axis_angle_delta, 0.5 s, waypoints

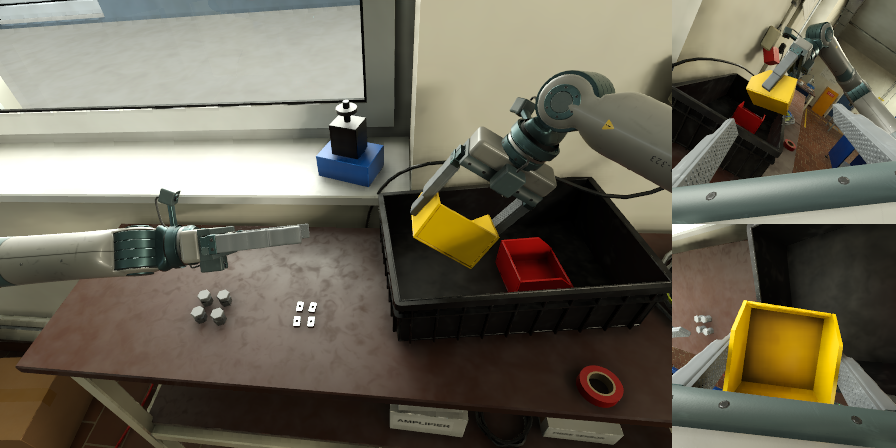R 609 -232 211, 5 50 -86, -13 -85 -50, 110. L 541 9 249, 18 -98 0, -73 -14 67, 128. Camera 108 -147 684, 71 15 -68, 12 -99 -9

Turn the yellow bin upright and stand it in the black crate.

right position: 1.4 -2.8 -1.4; rotation: -0.82 -0.49 0.31 26.0; gripper: 10.2
left position: 0.0 0.0 0.0
